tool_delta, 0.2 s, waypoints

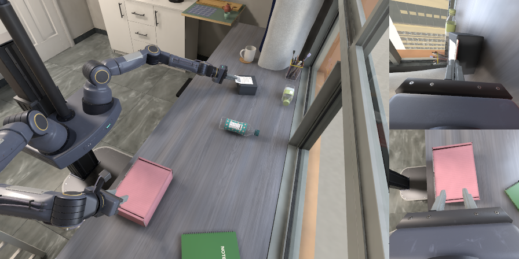R -236 718 318, 23 82 53, 91 0 -41, 40. L 289 807 1159, 97 24 -4, -24 97 1, 0. Base. Camera 891, 3 75 66, 100 -4 0

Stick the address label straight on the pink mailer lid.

R500500500500498499500 L511449457500500499501 B500500500
